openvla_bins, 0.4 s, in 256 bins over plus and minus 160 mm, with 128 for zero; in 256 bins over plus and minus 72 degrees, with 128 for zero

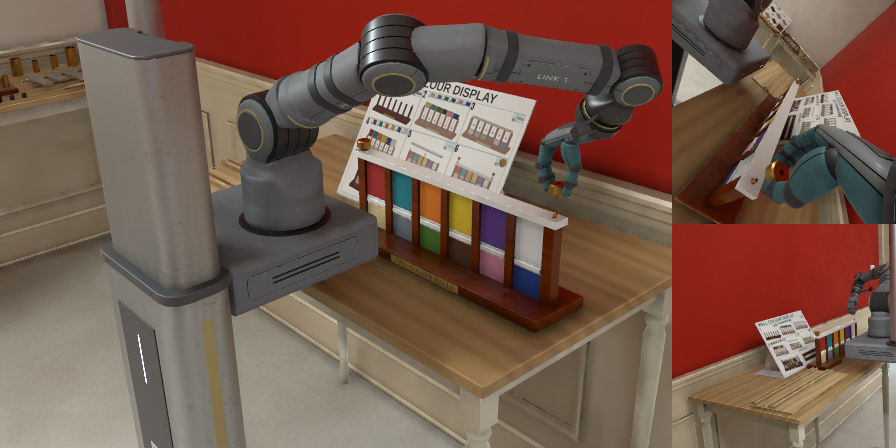R 334 -57 1210, 4 91 42, -48 -35 80, 20, tips 14 22 104, 20 55 105, 6 55 105. Base. Camera 1461, -5 -91 -41

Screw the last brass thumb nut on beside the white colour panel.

131 134 132 127 127 127 18 128 128 128 128 128 128 128 128 128 128 128 128
